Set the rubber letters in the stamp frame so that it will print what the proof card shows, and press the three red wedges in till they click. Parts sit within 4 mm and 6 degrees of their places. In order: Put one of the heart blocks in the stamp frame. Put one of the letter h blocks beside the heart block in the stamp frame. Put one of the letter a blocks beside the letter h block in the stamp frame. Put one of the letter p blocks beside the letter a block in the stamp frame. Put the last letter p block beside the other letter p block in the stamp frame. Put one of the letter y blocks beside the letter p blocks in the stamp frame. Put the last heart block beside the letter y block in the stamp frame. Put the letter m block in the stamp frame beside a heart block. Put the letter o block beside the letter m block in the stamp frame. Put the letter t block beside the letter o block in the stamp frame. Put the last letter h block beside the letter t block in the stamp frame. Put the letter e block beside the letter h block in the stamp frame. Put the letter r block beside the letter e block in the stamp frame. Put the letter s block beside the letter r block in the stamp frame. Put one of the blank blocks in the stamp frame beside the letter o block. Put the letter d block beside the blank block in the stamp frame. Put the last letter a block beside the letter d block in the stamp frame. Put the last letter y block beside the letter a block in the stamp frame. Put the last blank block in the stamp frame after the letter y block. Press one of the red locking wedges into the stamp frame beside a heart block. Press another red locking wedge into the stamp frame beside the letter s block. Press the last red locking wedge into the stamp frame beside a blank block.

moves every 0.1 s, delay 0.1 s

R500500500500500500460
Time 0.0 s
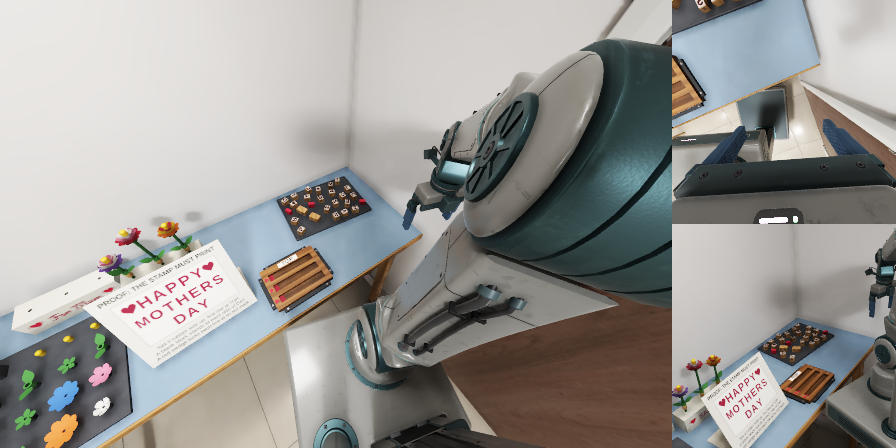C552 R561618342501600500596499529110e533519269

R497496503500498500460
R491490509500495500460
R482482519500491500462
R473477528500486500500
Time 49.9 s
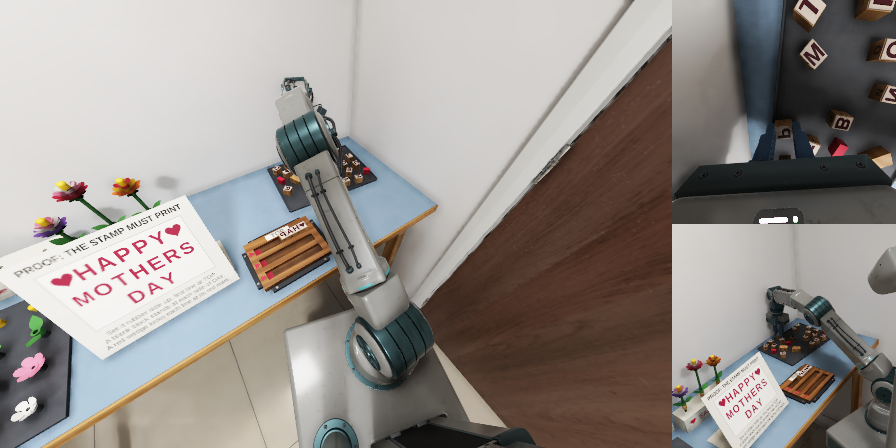C552 R471628427500600500565500424023e488560341

R500479500
R500476499499499500500
R500476494499495500500
R499480487500488500500
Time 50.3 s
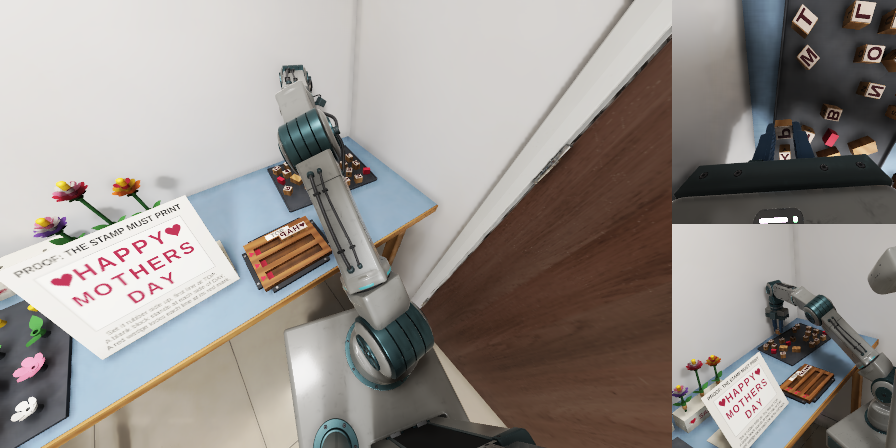C552 R471619426500600500566500425023e489558340

R497489476500478500500
R495495467500469500500
R495499458500462500500
R495499453500457500500e506465461
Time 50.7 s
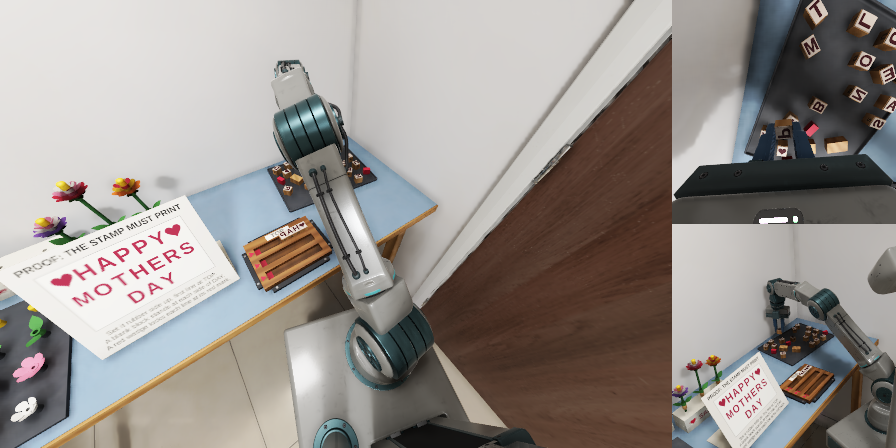C552 R470616414500600500590500457023e490546329

R494499451500455500500
R494500451500454500500
R494500451500455500500
R495499451500455500500
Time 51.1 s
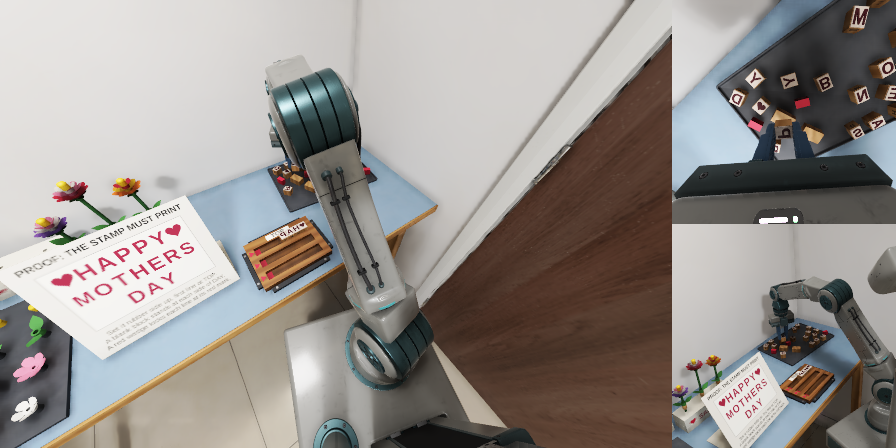C552 R467616394500600501598500519023e496534314

R494499452500455500500
R494499451500454500500
R494500451500454500500
R495500451500455500500
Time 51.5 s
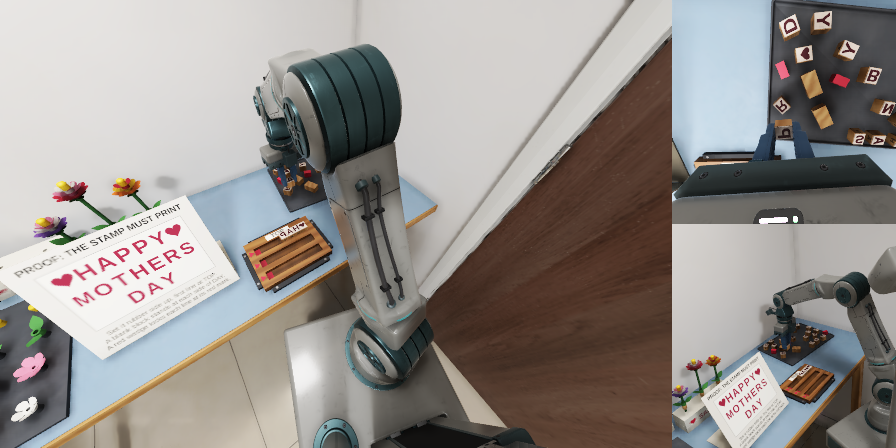C552 R465616375499600501568500574023e504526302

R495500452500455500500
R494499452500455500500
R494500452500455499500
R495500452499455499500
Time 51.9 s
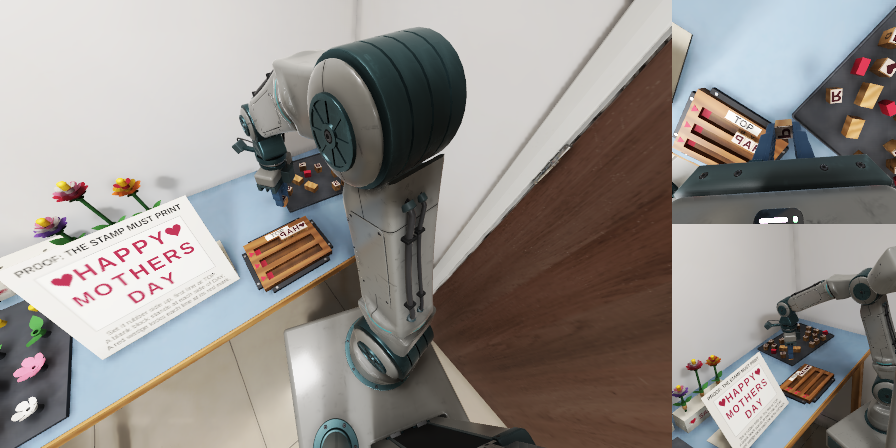C552 R462616355500600501511499599023e511522291

R495500452499456500500
R495500455500458500500
R496501463500466500500
R497504474500475500500
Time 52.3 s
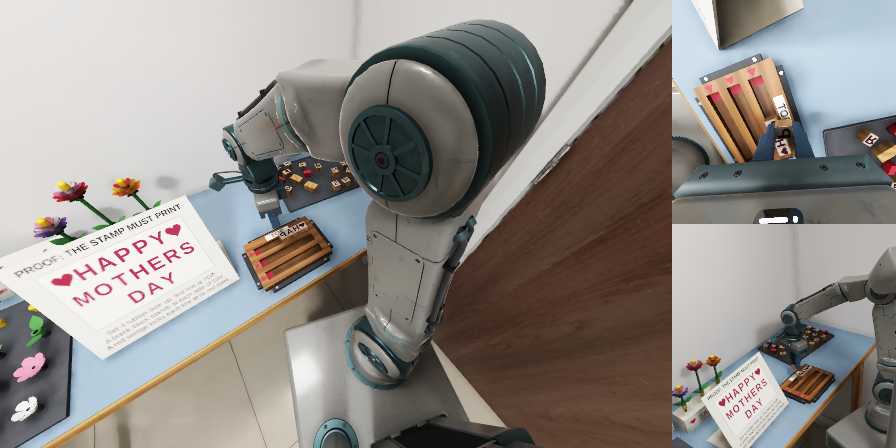C552 R461616337500600501455499589023e518519282

R498509485499485500500
R499513493499493500500
R500514498
R500512499
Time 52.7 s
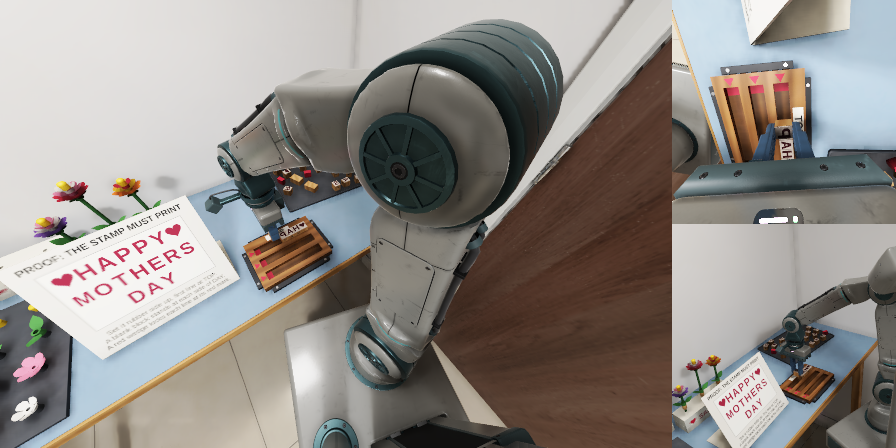C552 R460621333500600500443500582023e517519282

R500509500
R500506500
hold
hold
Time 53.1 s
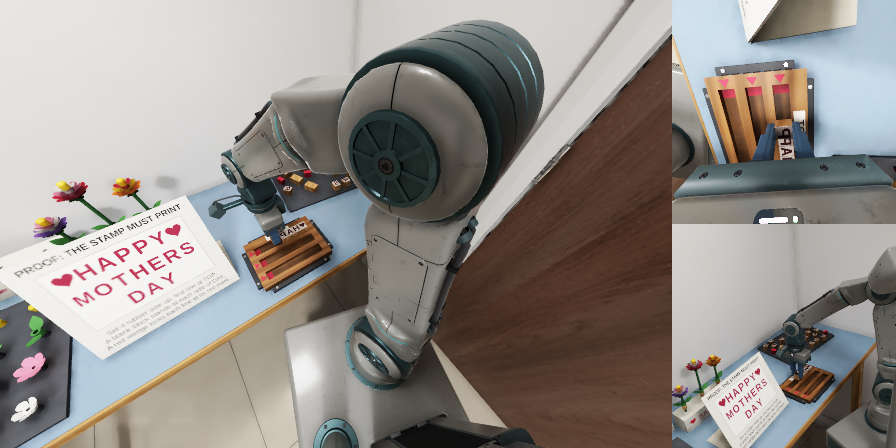C552 R460624333500600500443500582023e516520283

hold
hold
R501502501
R501505502
R501508502
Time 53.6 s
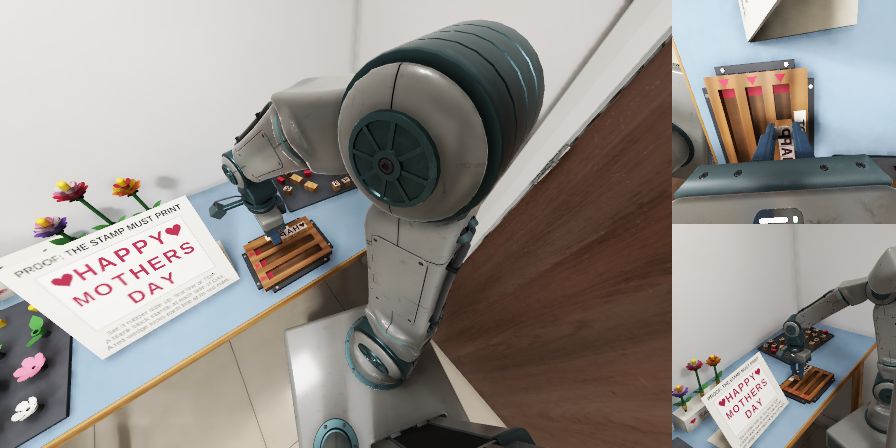C552 R460624333500600500443500582023e516520283

R501509501
R502508501
R502507501
hold
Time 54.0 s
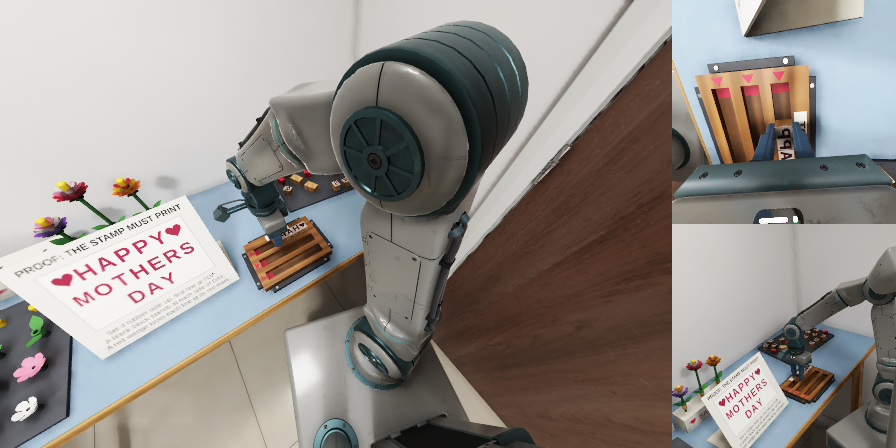C552 R461628334500600500443500582023e515520284

R500501500
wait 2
R500500500500500500510
R500500500500500500509
hold
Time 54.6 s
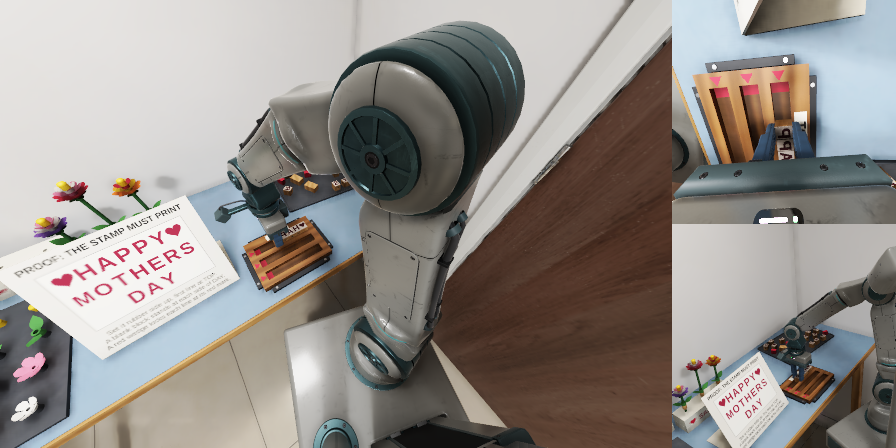C552 R461628334500600500443500582032e515520284

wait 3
R500494500
R500487500
R500479500
R501477501
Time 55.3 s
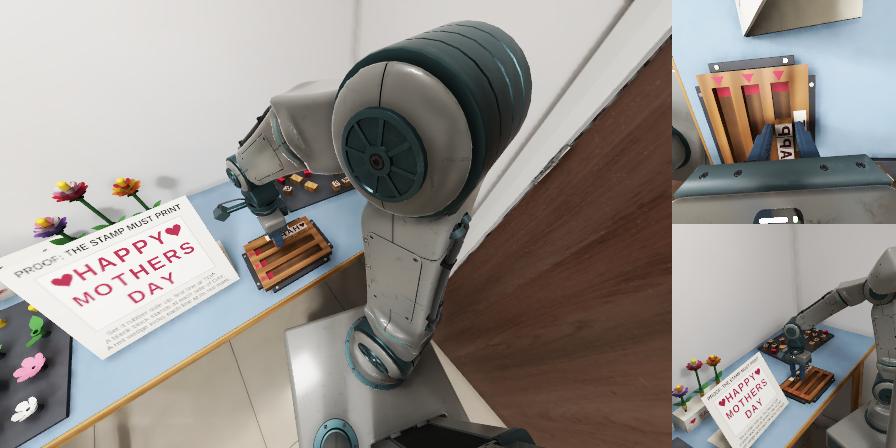C552 R461624334500600500443500582032e516520283

R501481508500505500500
R502488516500511500500
R503495530500521500500
R505498542500529500500
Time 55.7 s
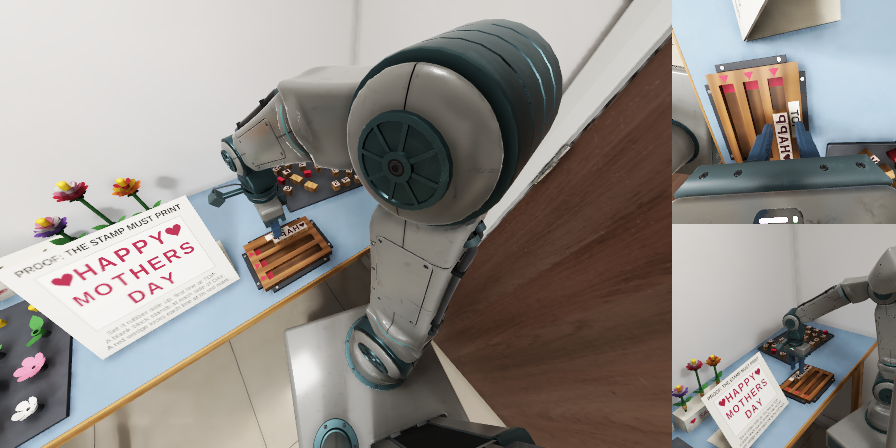C552 R461618338500600500452500588032e517520283

R506500553500536500500
R507500558500540500500
R508500561500542500500e477511532
R508501561500542500500
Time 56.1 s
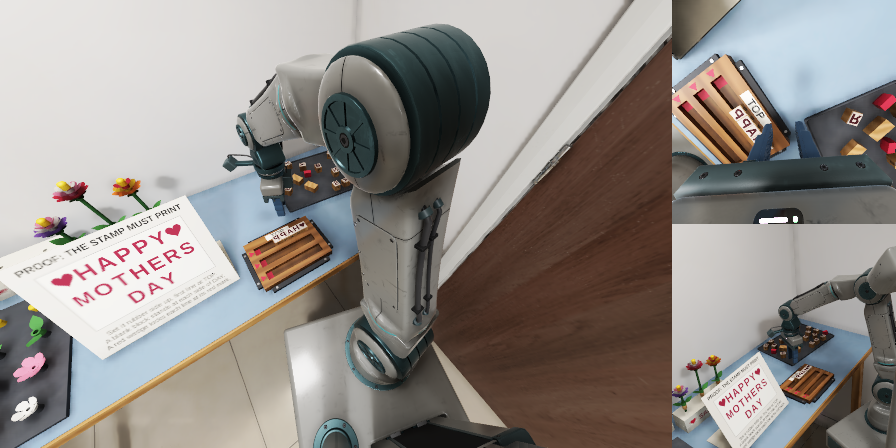C552 R464617359500600500501500600032e509523296

R507501561501541500500
R507500561500542500500
R508500561500542500500
R507500561500542500500
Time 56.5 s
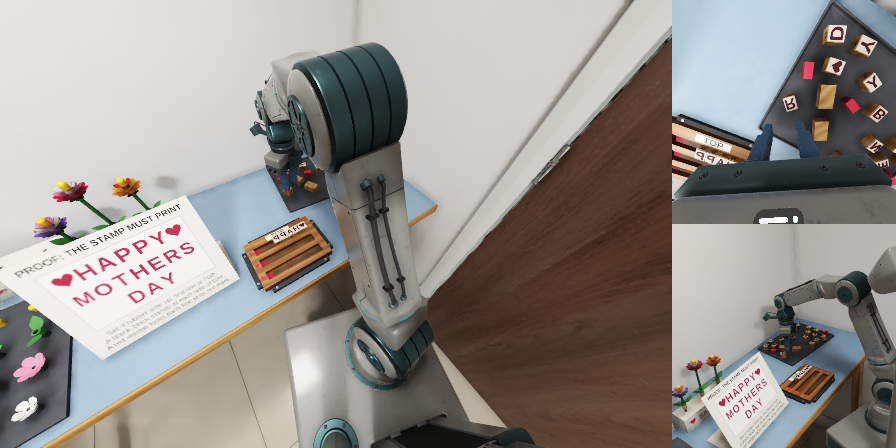C552 R467617384500600499557501582032e500531311

R508500559501541500500
R507501556501538500500
R506505545500531500500
R504509534500523500500
